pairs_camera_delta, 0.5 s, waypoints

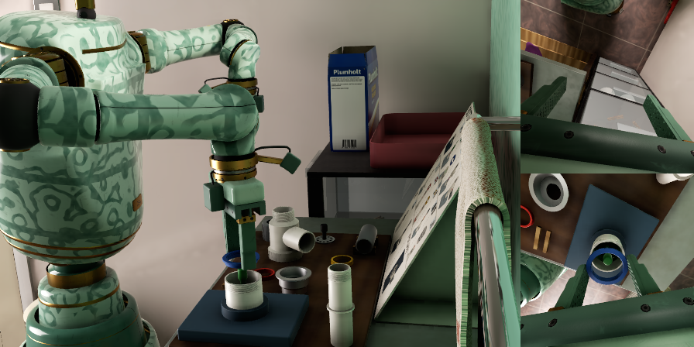R -29 120 1056, 6 96 26, 38 22 -90, 55. L -32 -64 1628, 6 96 26, 14 -27 95, 110. Base. Camera 514, -6 -96 -26

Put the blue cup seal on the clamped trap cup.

R: position x=+0 y=+17 z=+4 rotation rx=+0.0 ry=+0.2 rz=-0.5 grip=-4 | L: position x=+0 y=+0 z=+0 rotation rx=+0.1 ry=+0.0 rz=+0.1
